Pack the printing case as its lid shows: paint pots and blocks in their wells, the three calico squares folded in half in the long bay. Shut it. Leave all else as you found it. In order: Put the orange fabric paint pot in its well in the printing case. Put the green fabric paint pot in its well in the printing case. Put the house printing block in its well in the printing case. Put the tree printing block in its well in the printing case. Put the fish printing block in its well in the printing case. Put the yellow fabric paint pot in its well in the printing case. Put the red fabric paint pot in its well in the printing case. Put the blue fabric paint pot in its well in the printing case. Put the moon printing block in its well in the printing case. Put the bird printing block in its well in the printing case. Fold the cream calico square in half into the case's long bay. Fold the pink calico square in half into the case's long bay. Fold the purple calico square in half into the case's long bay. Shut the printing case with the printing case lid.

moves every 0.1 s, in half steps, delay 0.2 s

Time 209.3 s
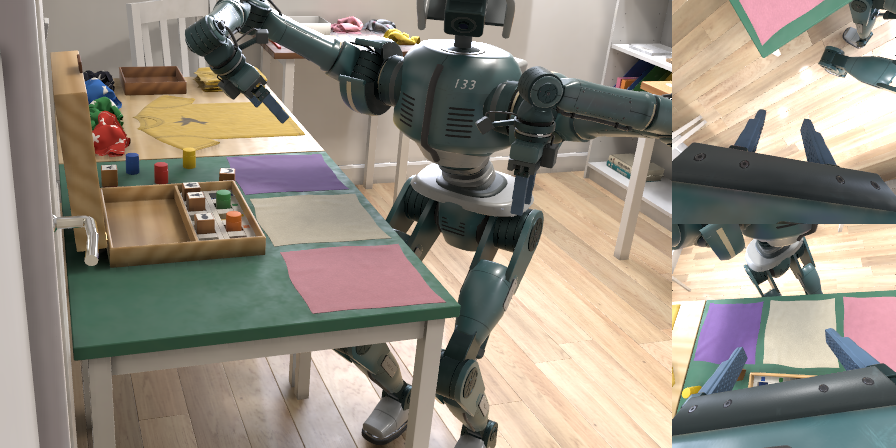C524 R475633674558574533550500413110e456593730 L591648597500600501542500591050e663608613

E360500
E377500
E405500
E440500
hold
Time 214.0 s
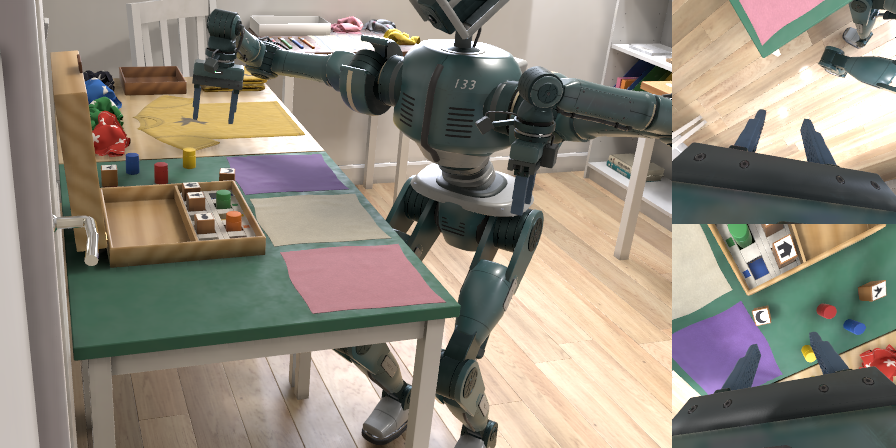C524 R438655720488599495401488496069e465635788 L591648597500600501542500591050e663608613

R483518521491534507497e523514524
R483518521491534507500e523512524
R483518521491534507497e526510527
R483518521489532507500e527508525
R483518523489532507500e529508526
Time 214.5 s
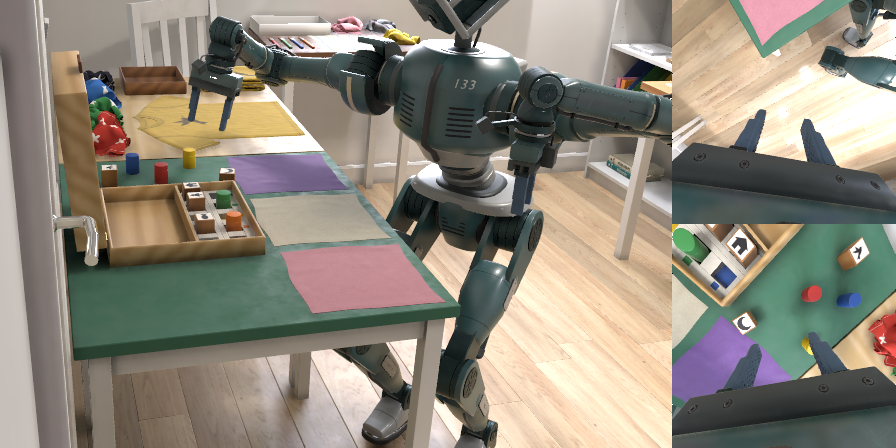C524 R434660726479597492406482529064e471640794 L591648597500600501542499591050e663608613

R483518523489532507500
R483518521489532507500
R483520521487534506500
R483520521486532508497
R483518521486532508500
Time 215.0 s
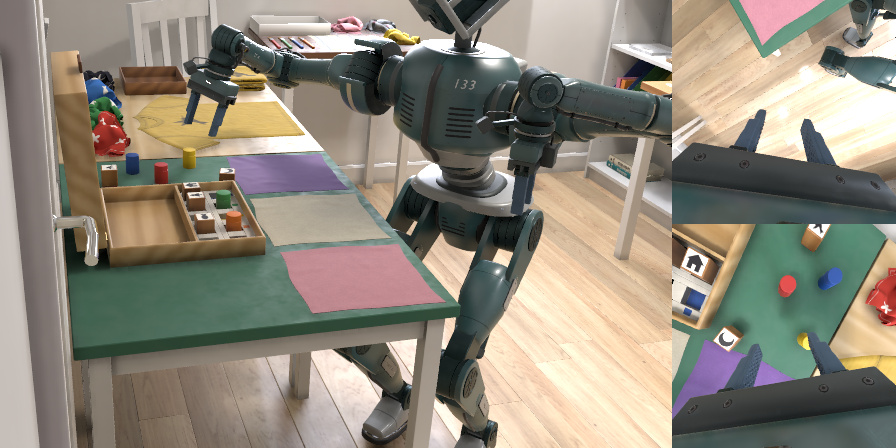C524 R429665732470595490421481558064e478643800 L591648597500600501542500591050e663608613

R485518522485532505500e527522513
R484518524485532505500e528526511
R483518523485530505500e525524507
R483518521485532505500e526522510
R483518521483532506497e526522505
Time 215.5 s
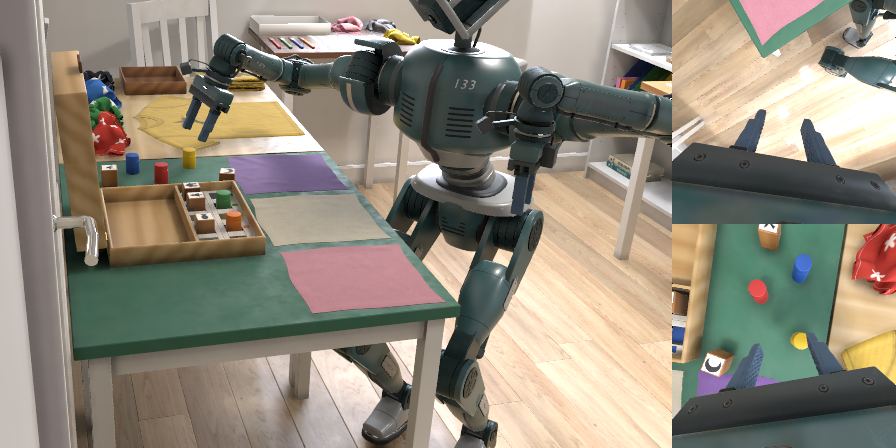C524 R425670739461591488443487581061e486649803 L591648597500600501542500591050e663608613

R483516521483530506500
R486516520485526505500
R490512515488520504500
R492508510493512502500
R496504505497506501500
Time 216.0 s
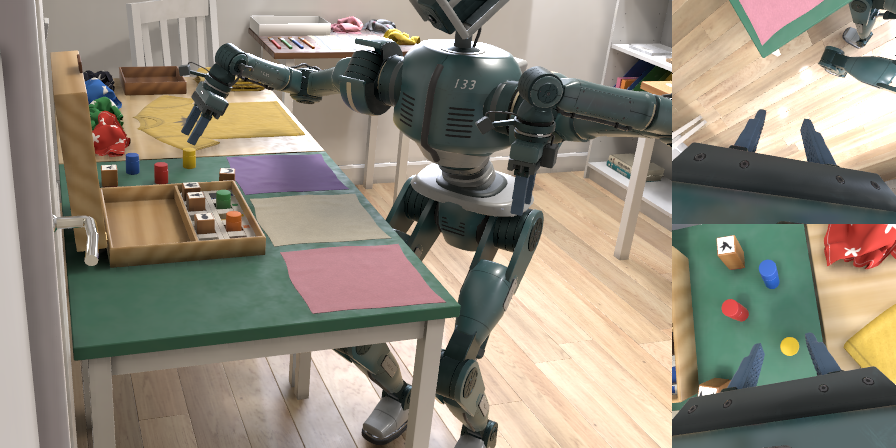C524 R420675744453587486467498594058e493654805 L591648597500600501542500591050e663608613

hold
hold
hold
R500510500
R499524497500500500497e506508500
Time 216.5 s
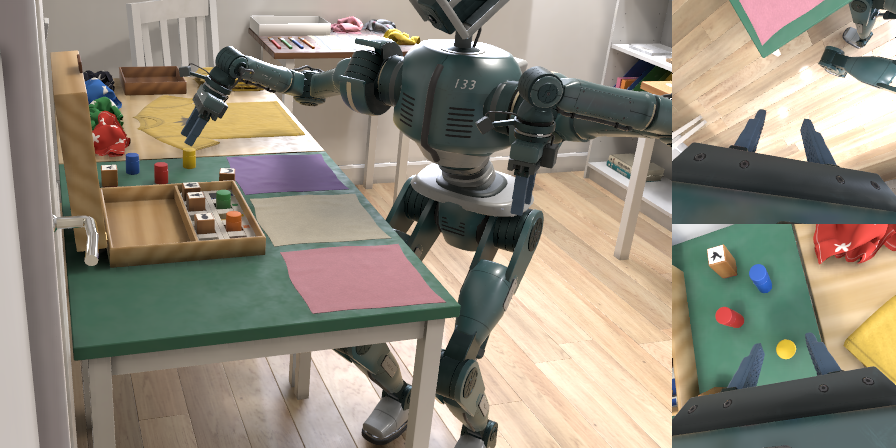C524 R420675745452587486471500596058e493655805 L591648597500600501542500591050e663608613

R498542499e511512500
R496552499e513512501
R498546499
R501532498
R500516500
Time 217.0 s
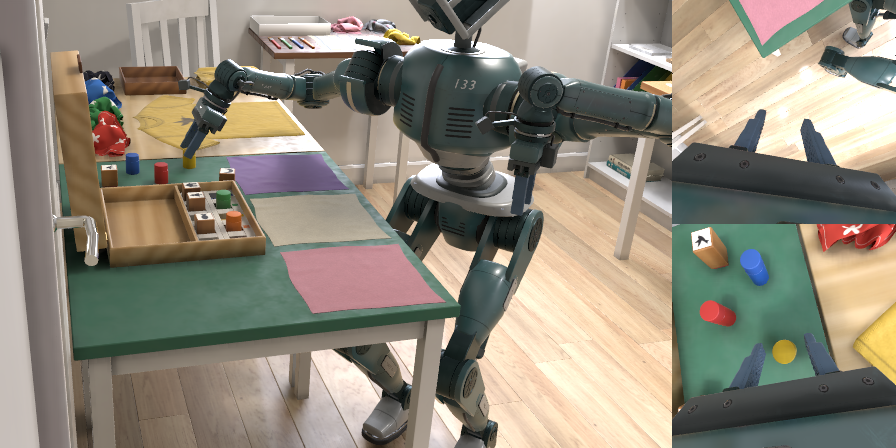C524 R419686745452587486471500596055e496657805 L591648597500600501542500591050e663608613

R500504500
hold
R500500500500500500497
R500500500
R500500500500500500497
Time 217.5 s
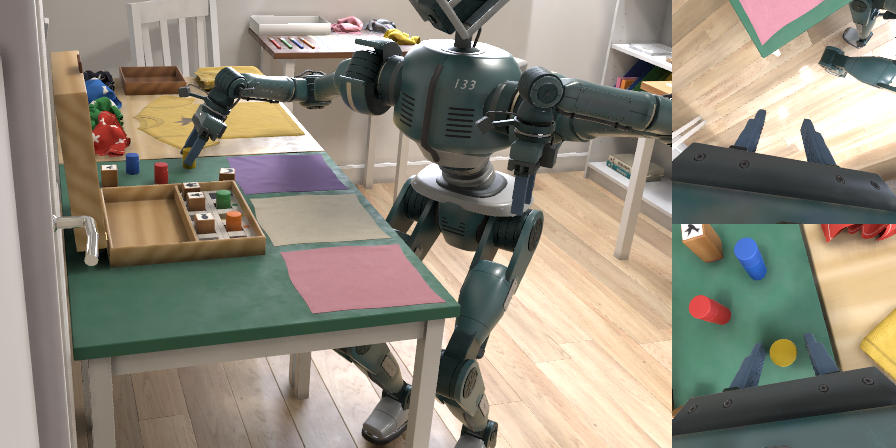C524 R419688744452587486471500596052e496657805 L591648597500600501542500591050e663608613

hold
R500500500500500500497
hold
R500500500500500500497
hold
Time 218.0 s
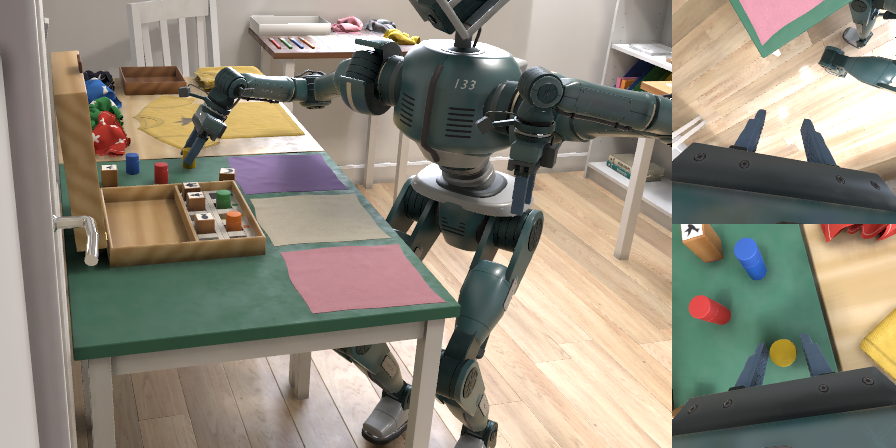C524 R419688744452587486471500596046e496657805 L591648597500600501542500591050e663608613

R500500500500500500497
hold
R500500500500500500497
hold
R500500500500500500497
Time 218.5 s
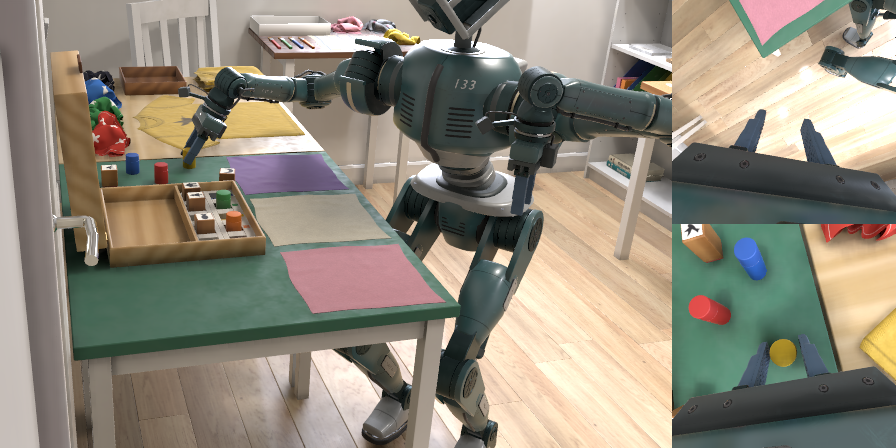C524 R419688744452587486471500596037e496657805 L591648597500600501542500591050e663608613

hold
R500500500500500500497
hold
R500500500500500500497
hold
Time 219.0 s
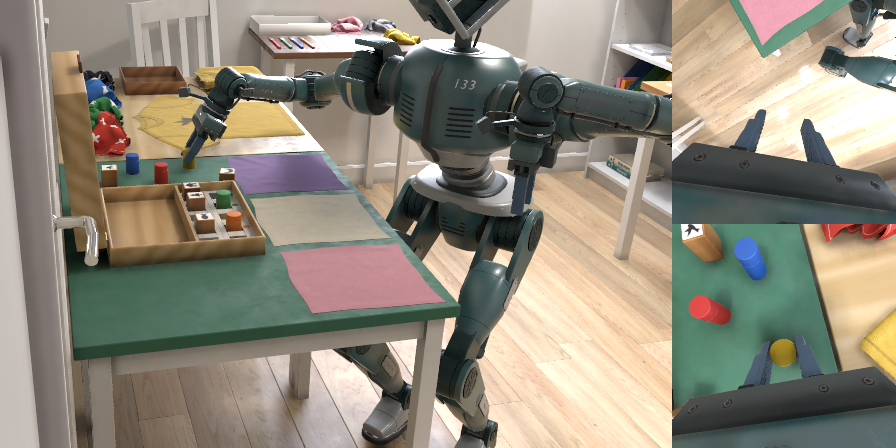C524 R419688744452587486471500596031e496657805 L591648597500600501542500591050e663608613

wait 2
R500486500
R497468501499500497500
R498444499e482492495
R501426498e477492493
R504424489e469486491
R509438476e466482489
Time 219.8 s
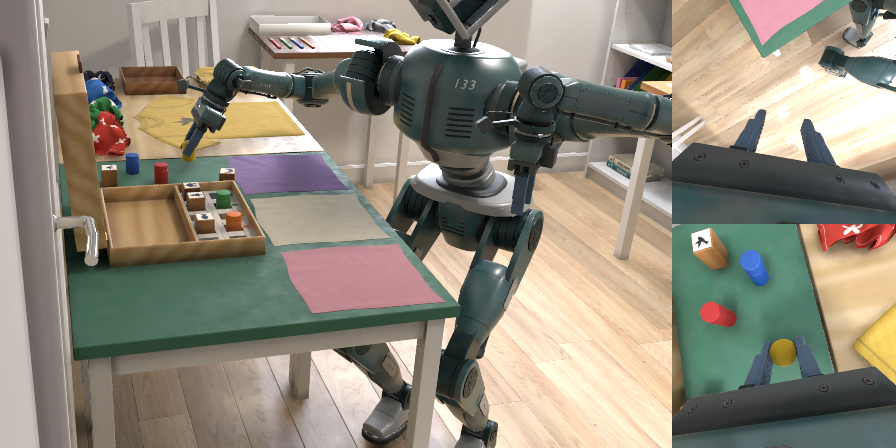C524 R419679744453587485471501596031e493655805 L591648597500600501542500591050e663608613

R518460451e462478488
R528484432e459476484
R532496422e454472480
R531498418500498500500e450468475
R533498418
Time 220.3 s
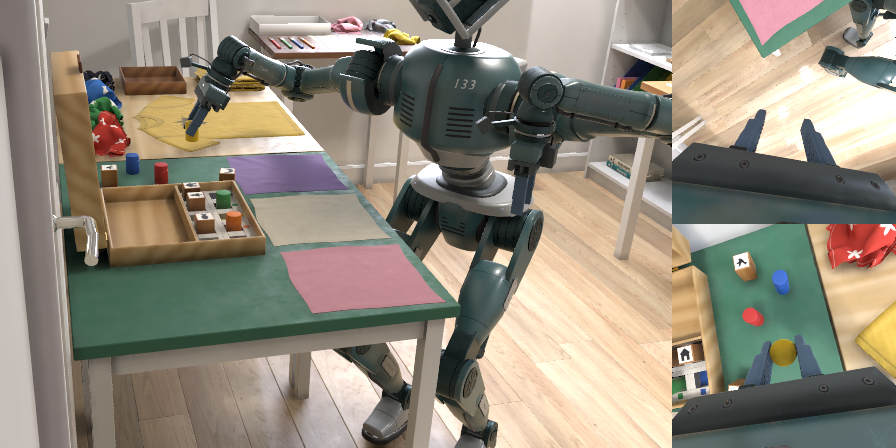C524 R424668733453587485471500596031e482649800 L591648597500600501542499591050e663608613

R534498417
R534500417500500500500
R534498417
R534498417
R533498418
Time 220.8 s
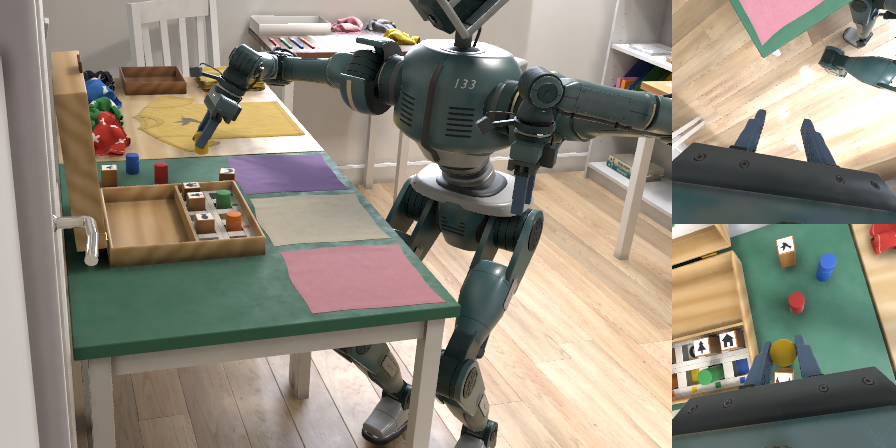C524 R433667710453587486471500596031e466634789 L591648597500600501542500591050e663608613

R533498418
R533498418
R533498418e468436411
R534496417e475438403
R534496417e482444406
